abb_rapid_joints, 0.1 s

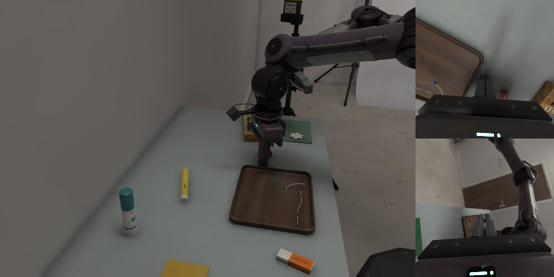R joints 97 32 -116 74 25 73 -161, 525 20 173, -43 89 -17, 11 23 97, 4. L joints 109 15 -127 61 -70 31 -21, 620 164 12, 0 0 -100, 39 -92 0, 1. Torso joints 573. Camera 591 946 462, 19 -87 -44, -98 -22 0
T_ROB_R: MoveAbsJ [96.8,32.1,-115.8,74.1,24.8,73.5,-160.7], vmax, fine, tool0;
T_ROB_R: g_MoveTo 4.1;
T_ROB_L: MoveAbsJ [109.2,14.5,-127.0,61.3,-70.0,31.2,-20.7], vmax, fine, tool0;
T_ROB_L: g_MoveTo 0.8;
Set_torso [573.0];

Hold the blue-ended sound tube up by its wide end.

T_ROB_R: MoveAbsJ [96.8,32.0,-115.8,74.0,24.8,73.5,-160.6], vmax, fine, tool0;
T_ROB_R: g_MoveTo 5.4;
T_ROB_L: MoveAbsJ [109.1,14.4,-127.0,61.1,-70.0,31.3,-20.8], vmax, fine, tool0;
T_ROB_L: g_MoveTo 4.7;
